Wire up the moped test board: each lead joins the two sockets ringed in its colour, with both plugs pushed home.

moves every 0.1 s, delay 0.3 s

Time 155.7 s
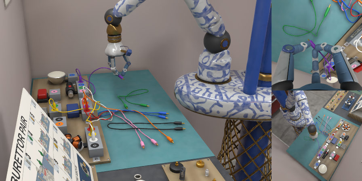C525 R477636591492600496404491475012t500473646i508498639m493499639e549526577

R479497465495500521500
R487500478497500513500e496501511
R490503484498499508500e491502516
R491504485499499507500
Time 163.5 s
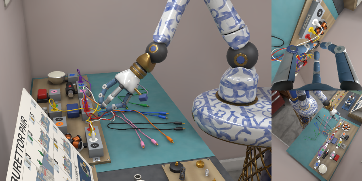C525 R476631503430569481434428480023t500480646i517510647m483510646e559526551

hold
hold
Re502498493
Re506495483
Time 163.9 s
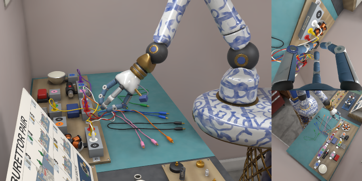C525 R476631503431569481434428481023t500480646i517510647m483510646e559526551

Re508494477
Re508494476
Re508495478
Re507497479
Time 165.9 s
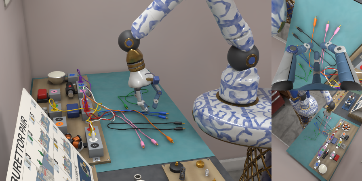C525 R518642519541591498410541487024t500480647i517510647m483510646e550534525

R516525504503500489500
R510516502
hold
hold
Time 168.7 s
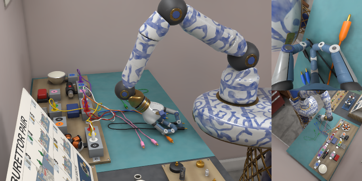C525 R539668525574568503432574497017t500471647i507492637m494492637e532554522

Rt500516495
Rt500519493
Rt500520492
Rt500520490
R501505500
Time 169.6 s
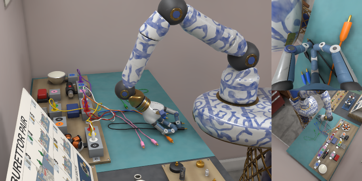C525 R539667525574567503433574497009t500479645i507495639m494495639e533554522

R466455501497500515500t500483506i482496487m518498487
R459458501497500517500t500492502i481497487m519498487
R453463501497500520500t500502499
R451467501497499522500t500505499
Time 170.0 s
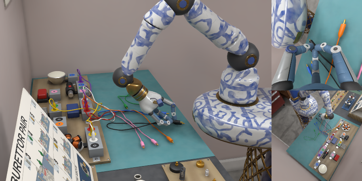C525 R532653525566575502425566496011t500474648i507497639m494498639e542541525

R449471501497499523500
R448475501497499524500
R446478501497499525500
R445480500497499526500
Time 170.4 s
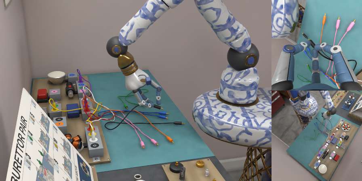C525 R511638525541591498409540493011t500473647i507497639m494498639e552532529

R444484500498499526500
R444488501498499526500
R443491501498499526500
R442495501498500526500
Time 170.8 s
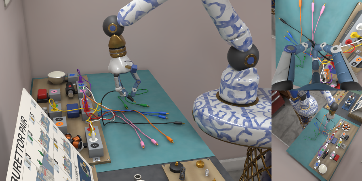C525 R487629525506600494401505490010t500475647i507497639m494498639e555529531

R441500500498500525500
R442505500499499523500
R443513500499499521500
R446521500499500520500
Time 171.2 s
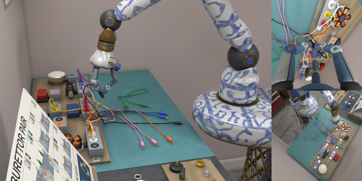C525 R461625525470595491405469490010t500475647i507497639m495498639e552531533

R455530500499500516500
R466535499499500511500
R479532499500500507500
R491525499500500503500
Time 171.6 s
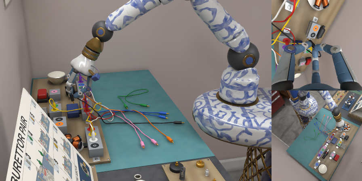C525 R437630525445583489418444490010t500475647i507497639m495498639e541540535

R498514499
hold
hold
R501501500
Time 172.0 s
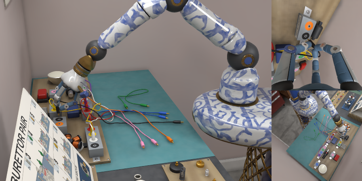C525 R429642524439578489422438490010t500475647i507497639m495498639e535547536

hold
hold
hold
hold
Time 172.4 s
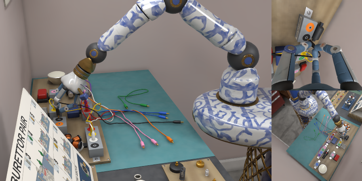C525 R429642524438578489423438490010t500475647i507497639m495498639e535548536

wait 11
R503500500499500504500
R505501501499500508500
R504502501499500506500
R501503500
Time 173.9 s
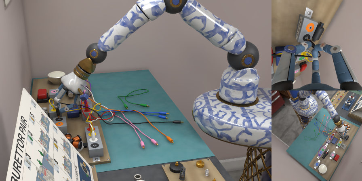C525 R429643524437577489424436490010t500475647i507497639m495498639e535547537

R500504499
R500504500
R501505500
R501505500
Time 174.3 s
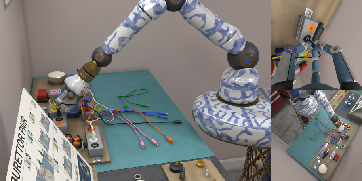C525 R430644524433573488427432491010t500475647i507497639m495498639e535547541

R501504500
hold
R500503500
hold
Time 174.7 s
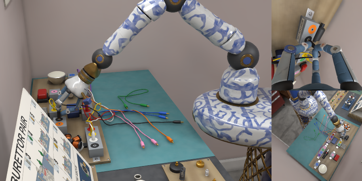C525 R430645524433573488428432491009t500475647i507498639m495498639e534547541

hold
R500504500
R501506500
R501508500
R501510500
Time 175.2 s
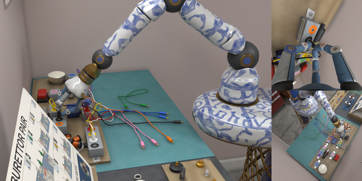C525 R430645524433573488427432491009t500475647i507498639m495498639e534548541

R501511500
R502512500t500501499
R502511500i481496487m519496487
R502513500m519495486
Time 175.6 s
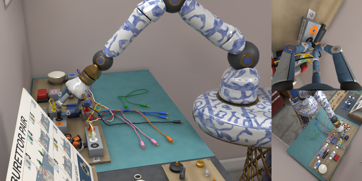C525 R431647525433573488428432491009t500475647i507499640m495500639e534549542

Rm519495486
hold
Rm519493486
hold
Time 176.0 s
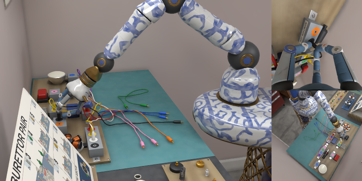C525 R431648525432572488428431491010t500476646i507503640m495504640e533549542

Rt500503500i501502503m498502503
R499507500t500502499i507505505m492504505
R498502500t500506498i502501503m497500503
R496498499
R500494500m502498500
R505495501t500499502i508505503m491505504
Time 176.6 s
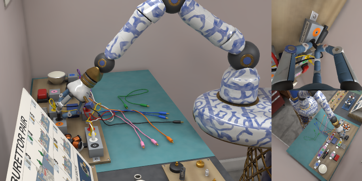C525 R432649525433573488428432491014t500478646i510506643m491507643e533549542

R509497502i508505503m489507504
R512498502m491506503
R513498502m496502501
R509499501m499500500
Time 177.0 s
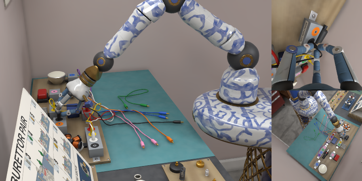C525 R432647525433573488427432491017t500481646i513508645m487507645e535547542

Rm501499500
hold
hold
R501498501
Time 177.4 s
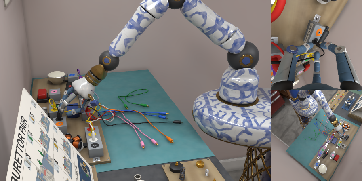C525 R436647525433573488427432491025t500480647i517510646m482511647e537545544

R505490501
R512480501
R525470501495502497500
R537467501489504492500
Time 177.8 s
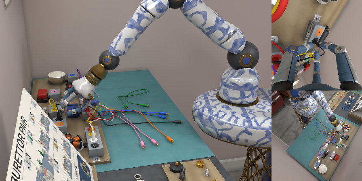C525 R437645526433573488427432491024t500480647i517510646m483510647e538544544

R547472501483507486500
R554480500478509481500e535477520
R557489499475512476500e530482516
R557496497474514472500e522488511
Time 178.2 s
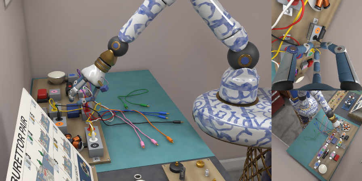C525 R452633526440578481420440505024t500480647i517510646m483510647e551532549

R556502497475515469500
R555506497477515467500
R555510496480515465500
R553514495482515464500
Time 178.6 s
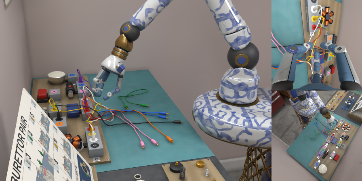C525 R476631525465585461409480537024t500480647i517510647m483510647e561526554

R553519494485515462500
R553522494488514462500
R552526492492512463500
R550530491494510464500
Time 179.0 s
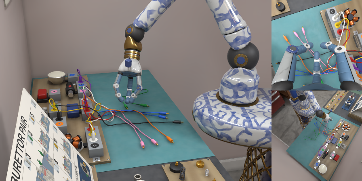C525 R500637523498582443424536555024t500480647i517510647m483510647e559528557

R544534490497508469500
R536535490499505477500
R523528490500503487500
R512520493500501495500
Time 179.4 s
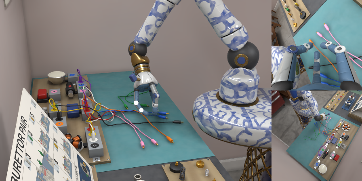C525 R522649519526571434461570560024t500480647i517510647m483510647e548536560

R505510497
R501503499
hold
hold
